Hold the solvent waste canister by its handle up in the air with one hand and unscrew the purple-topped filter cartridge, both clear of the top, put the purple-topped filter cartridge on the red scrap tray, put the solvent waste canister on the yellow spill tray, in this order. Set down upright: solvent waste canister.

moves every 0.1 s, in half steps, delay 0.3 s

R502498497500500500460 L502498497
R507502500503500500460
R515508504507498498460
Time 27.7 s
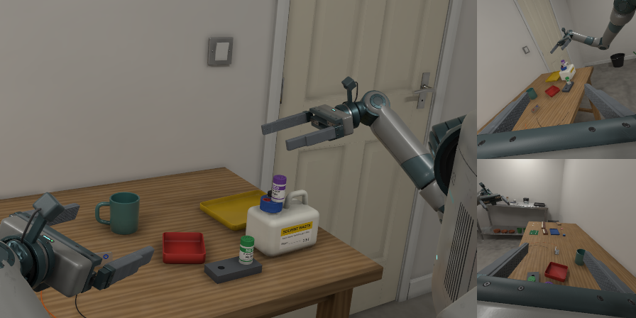C519 R530609598410524464464504593128e642641574 L460609460537522591588525459128e498633357

R530522513515498494460
R546536522524496488460
R566554532533492482477
R585568540541490478500
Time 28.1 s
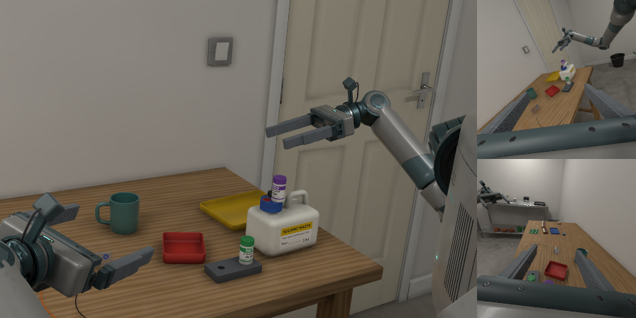C519 R532612599410527465464501593047e643641574 L460609460537522591588525459128e498633357

R596580549546486475500
R602584551549484474500
R599582548547484473500
R589572544542484474500 L501498498
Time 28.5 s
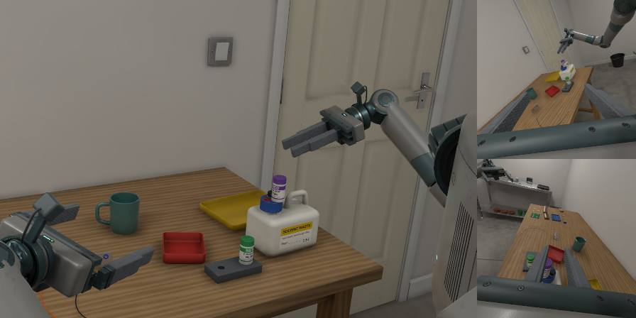C519 R543621605415541467459488590036e649638574 L460609460537522591588525459128e498633357

R574558535533486479500
R554540525525490484500
R534524515
R518512506508498493500
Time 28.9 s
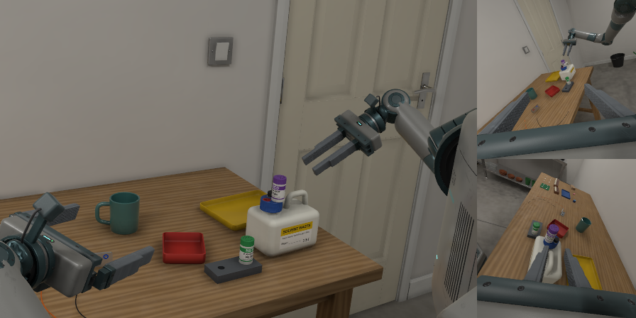C519 R558634613425560472448472581036e655634573 L460609460537522591588525459128e498633357

hold
hold
hold
hold
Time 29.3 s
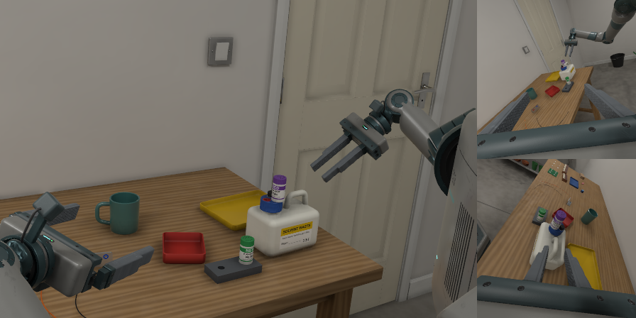C519 R561637614428564474446471579036e656633573 L460609460537522591588525459128e498633357

hold
R502494497
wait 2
R502496497
hold
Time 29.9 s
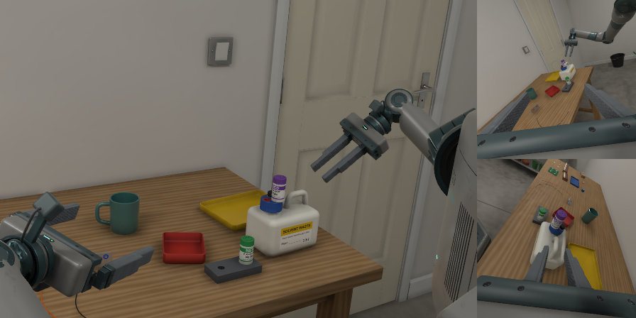C519 R561636614428564474446471579036e656633573 L460609460537522591588525459128e498633357

hold
R492508494
R480520490
R462536484
R452548481502498501500
R446552479
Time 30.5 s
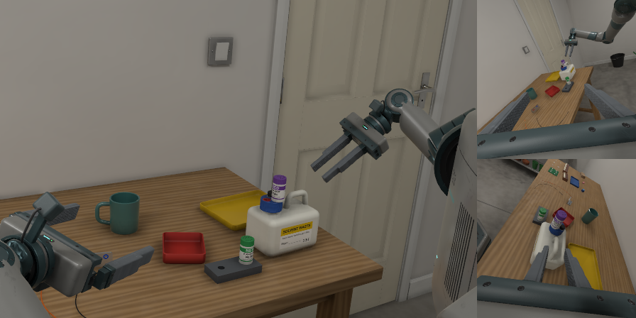C519 R560637614428564474446471579036e656633572 L460609460537522591588525459128e498633357

R448548479
R454540481
R463534483
R471524486
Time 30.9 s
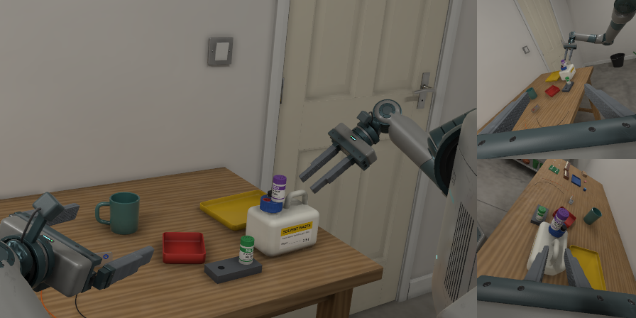C519 R552645611428564474445470578036e653637572 L460609460537522591588525459128e498633357

R480518490
R489508494
hold
hold
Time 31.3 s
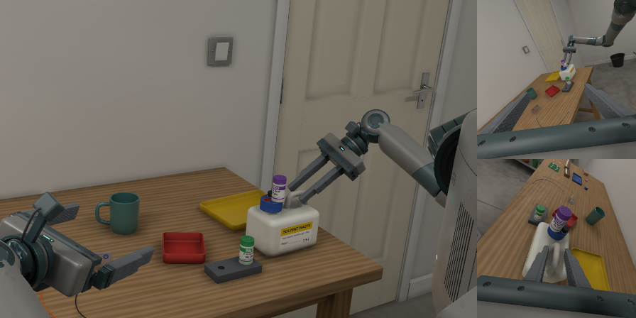C519 R546650609428564474445470578036e651639571 L460609460537522591588525459128e498633357

R501498498500500500464
hold
hold
hold
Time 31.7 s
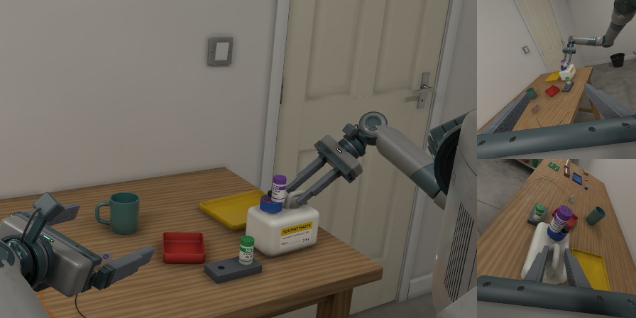C519 R546651609428564474445470578035e651639571 L460609460537522591588525459128e498633357

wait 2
R502492497 L503496502500502510460
R502484497 L504494505502506521460
R501468498 L505488516501512543460
R501452498 L508484523501518563463
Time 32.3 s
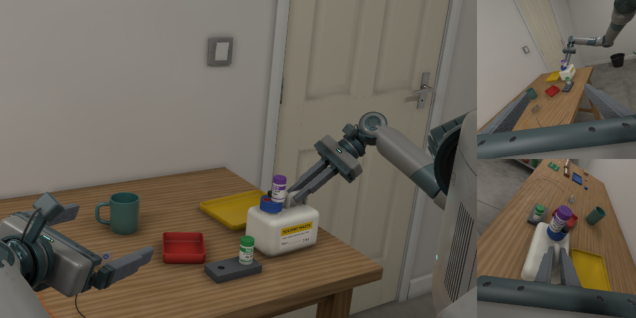C519 R546651609428564474445470578015e651639571 L460609460536522590587525459111e498633357

R501432498 L508478533500526584500
R501416496 L509478539500534597500
R494402488 L509474542500542604500
R484398478 L509472542500550604500
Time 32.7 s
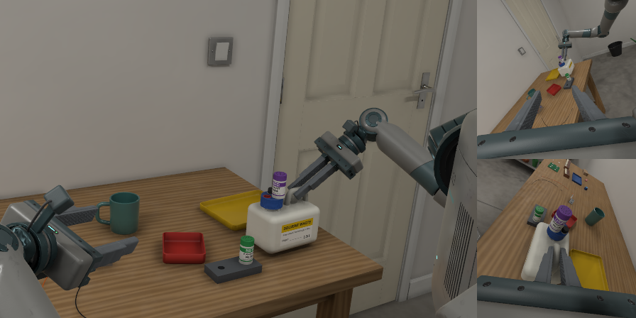C519 R546645609428565474445470578015e651637573 L461607464536532588573549452050e495629361

R470402460 L507472540498556603500
R453412443499498502500 L507472540496560599500
R435432419499494502500 L507472538496564596500
R420452403499490502500 L509472539495570594500
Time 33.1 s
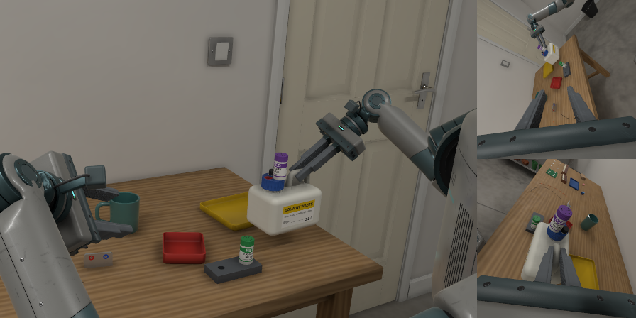C519 R544632607428565474445470578015e649631579 L462604470534550580530575441050e488617368

R411470389500484500500 L507470538493574590500
R404482381500482500500 L506470539491580586500
R400488376500480500500 L509468539489584582500e481382566
R398492372499480502500 L507468538487588578500e487376560
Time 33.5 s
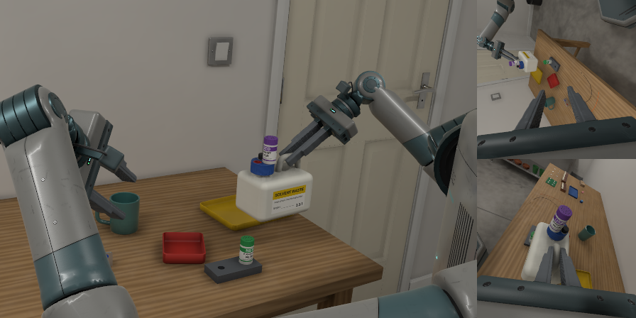C519 R534623595429565472443471576015e643626584 L463600477528568567467573440050e483603378

R398492372499480502500 L508468536483590572500e493362557
R399494370499480502500e427416555 L508468536483592567500e501366566
R398494372499480502500 L507472538482594561500e510366570
R400494373499480502500 L506478539479596554500e521388583
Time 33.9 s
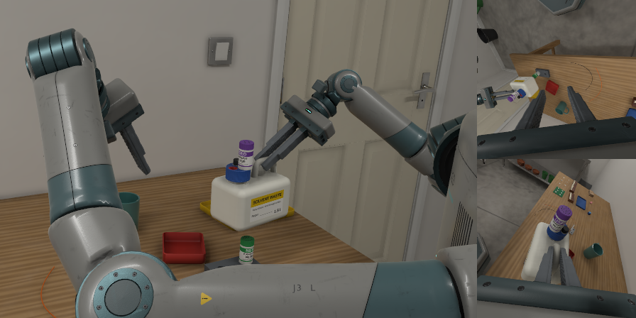C519 R515621574434565464434471569015e634619592 L464595484521585548414539469050e481585388

R407494384499482502500 L505486536481588546500e524402582
R416494395499484502500 L507494535483580537500e526416579
R426494405500486503500 L507498535482574531500e531432575
R426494408500486503500e389282512 L508500536483572527500e535434583
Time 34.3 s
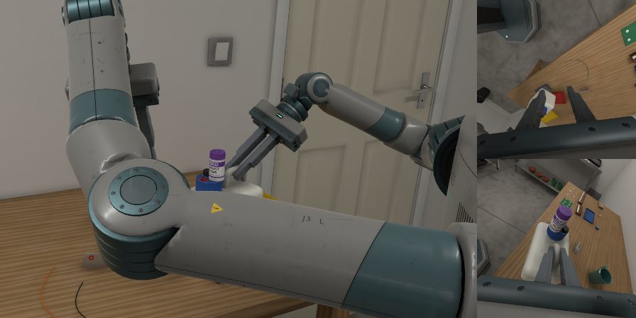C519 R499621554438565457427471562015e621600601 L464591491513595529402509515050e483566400

R425494407500486503500e370288493 L508502536479574524500e543438589
R420496403499486502500e351316476 L507504538479574522500e549438591
R415496400499486502500e343358463 L507504538477574520500e554450592
R420496403499486502500e353402460 L506502532481562516500e550464584
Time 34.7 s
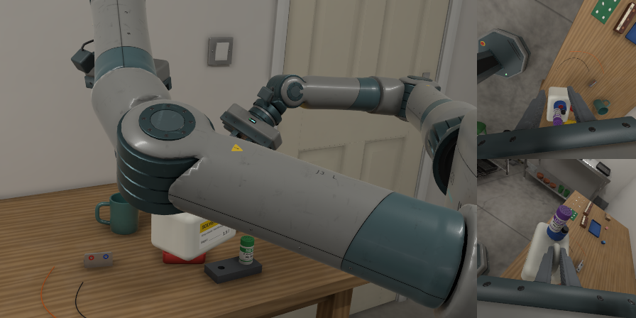C519 R487620540441565452422471556015e605568604 L465592497508599515415498553050e488555411

R428496412499488502500e371438462 L505500524486548512500
R447496431e404464468 L503500512491530508500
R463496450500496503500
R478494469500498503500
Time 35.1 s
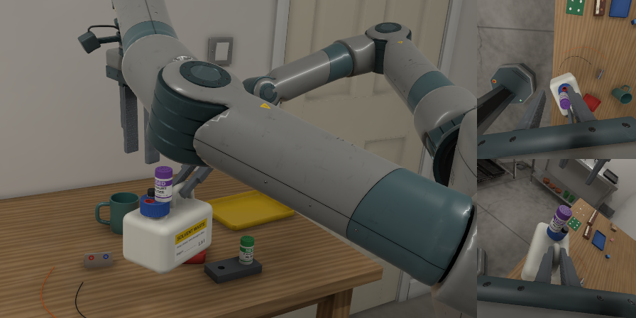C519 R476620526445565448418471550015e582548598 L466593502502600503437499578050e495547424

hold
R498496493
L504498498500500500500
hold
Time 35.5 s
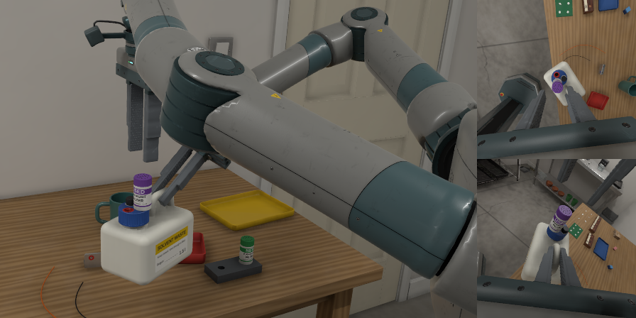C519 R469620519446565446417471548015e574544595 L465593503500600500445500583050e496547426

hold
L502506494500520500495
L499514494500542500500
L499528494501574498500
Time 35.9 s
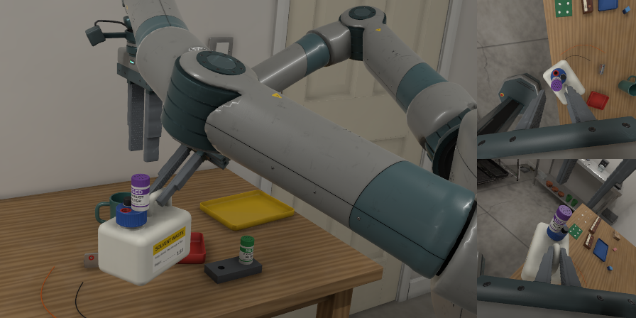C519 R469620519446565446417471548015e574544595 L466593504500600500445500584050e496547426

L496538495503598500500
L499548494503610500500e485534496
L501552496502610501500
L502552497502606501500
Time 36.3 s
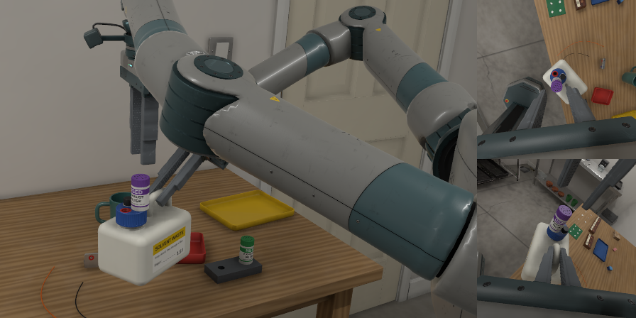C519 R469620519446565446417471548015e574544595 L465596503500600500474500597045e495550426

L502550497502600501500
L502542497502586501500
L502534497500566500500
L502520497500542500500
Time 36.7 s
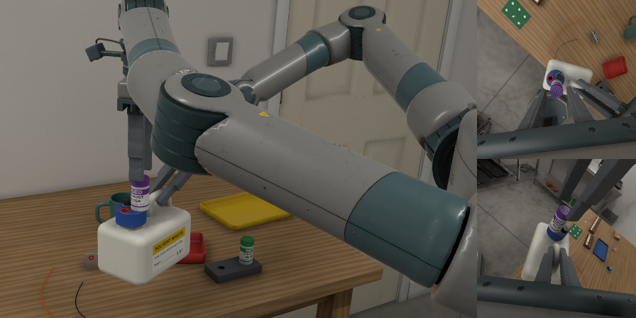C519 R469620519446565446417471548015e574544595 L465604503501600501525499597045e493556424

L504510498500522500460
L504502498500508500460
L502498497500502500460
L504498495500500500490
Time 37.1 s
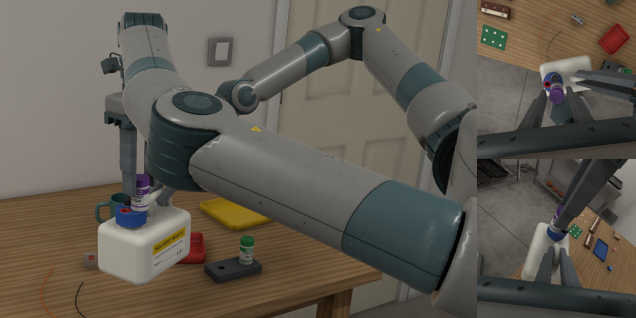C519 R469620519446565446417471548015e574544595 L465609503501600501558499581042e492559423

L504498495500492500490e504488501
L502498497500452500490e508466499
L502498497500406500500
L502496497500366500500e508468503
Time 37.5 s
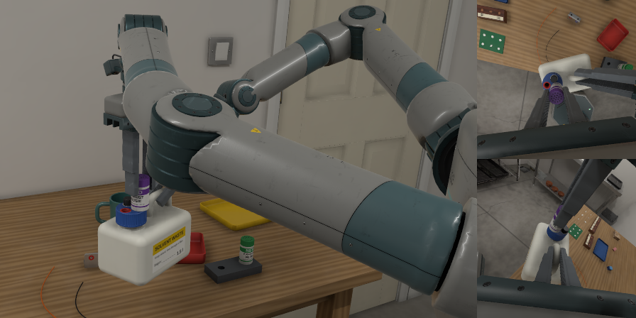C519 R469620519446565446417471548015e574544595 L465609503501600501559499581031e492559423

L502496497500350500500
L501496496498344499500
L502498497498344499500e507492508
L502498497498342499500
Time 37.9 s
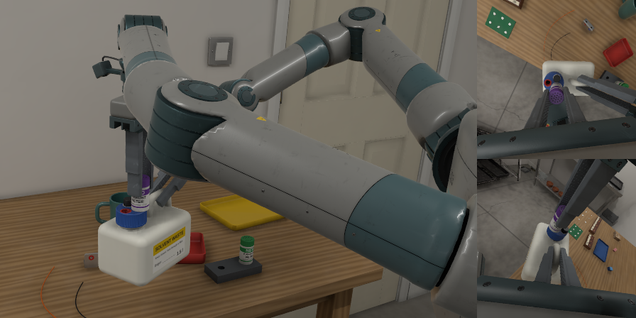C519 R469620519446564446417470548015e574544595 L465609503501600501505499600031e492553422

L502498497498342499500
L502496497498342499500e507488508
L502496497498342499500
L501496496498342499500
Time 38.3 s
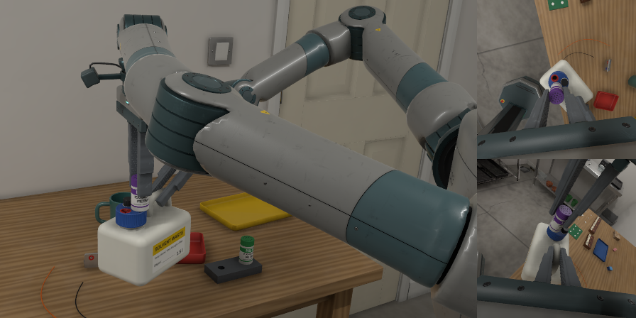C519 R469620518446564446417470548015e574544595 L465609503501600501436500577031e493552422

L504498495498342499500e507484510
L504498495497344498500
L502498497497344498500
L502498497497344498500e510488513
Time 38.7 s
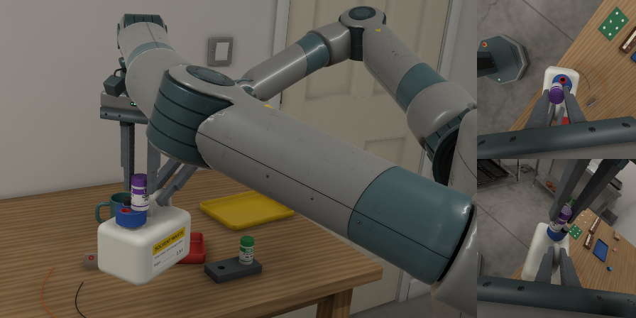C519 R469620518446564446417471548015e574544595 L465609503501600502400501491031e493550422

L502498497497342498500
L504498495498342499500
L504496495498342499500e510484510
L504496495498342499500
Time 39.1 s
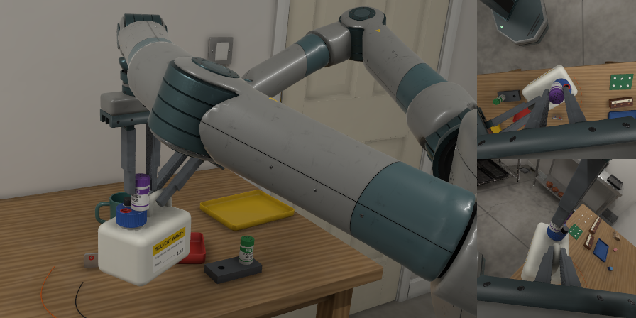C519 R469620519446564446417471548015e574545595 L465609503501600501441502419031e494547422

L502496497497342498500
L502498497497342498500e515484516
L502498497497344498500
L504498495498348499500
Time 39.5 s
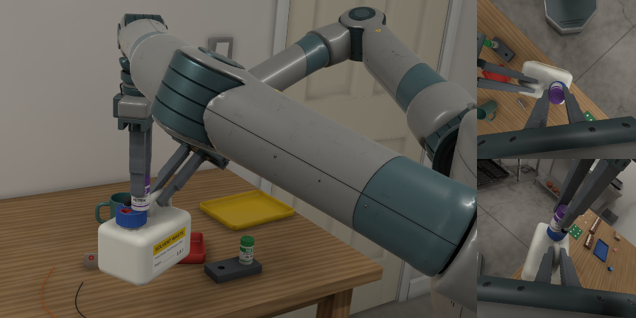C519 R469620518446564446417471548015e574545595 L465609503500600501523501403031e495544422

L504498495498386499500
L504498495500432500500
hold
L502498497
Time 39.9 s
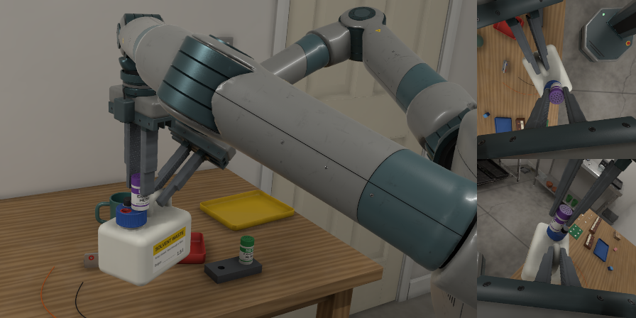C519 R469620519446564446417471548015e574545595 L465609503500600501586500450031e497541423

hold
hold
L504498498500546500510e502510511
L502498497500594500500
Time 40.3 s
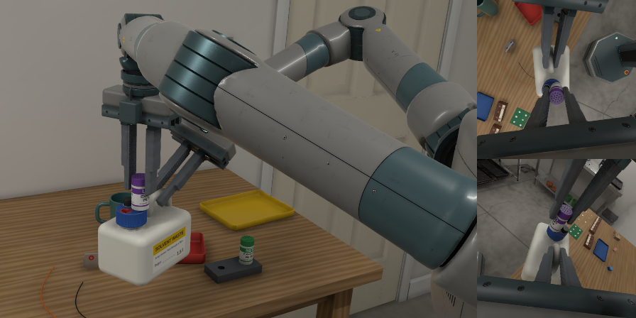C519 R469620519446565446417471548015e574544595 L465609503500600501592500461031e497540423

L502498497500636500500e497522510
L502498497502650501500
L502498497502656501500
L502498497502656501500e494526505
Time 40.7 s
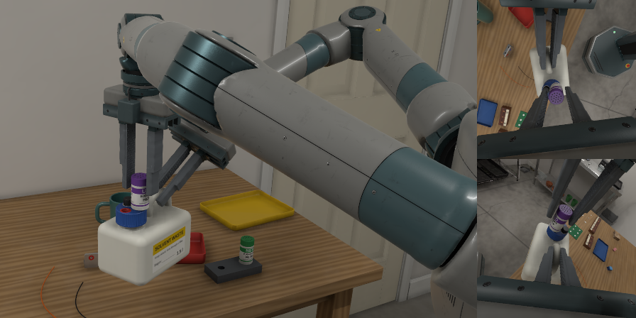C519 R469620519446564446417471548015e574544595 L465609503501600501578500437041e496542423

L504498495500658503500
L502498497500656503500
L502498497500658503500e497522508
L502498497502656501500
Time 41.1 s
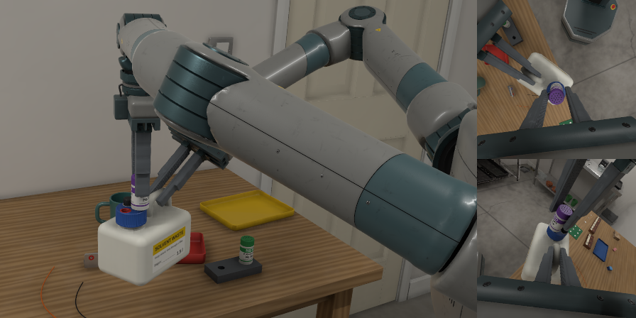C519 R469620519446565446417471548015e574544595 L465609503501600501505501400041e495545422

L502498497502658501500
L502496497502656501500e499518504
L502498497502658501500
L502498497500656503500
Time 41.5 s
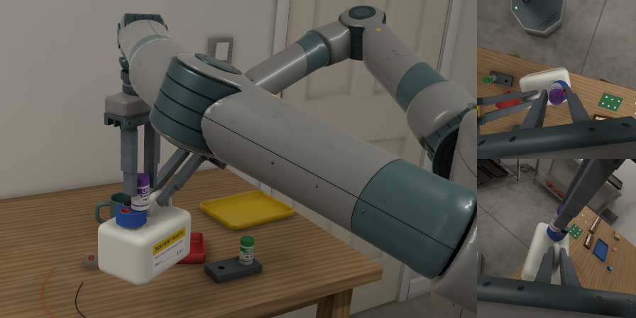C519 R469620519446565446417471548015e574544595 L465609503501600501428501431041e494548422

L504498498502658501500e501518506
L502498497500658503500
L502498497502658501500
L502498497502656501500e501516506
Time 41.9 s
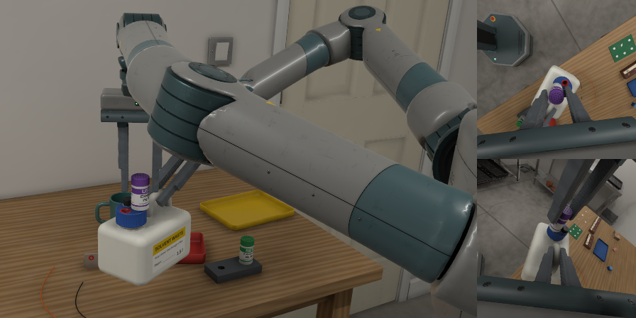C519 R469620519446565446417471548015e574544595 L465609503501600501402501520041e493551422

L502498497502656501500
L502498497503656502500e500506507
L502498497503658502500
L504498498503658502500
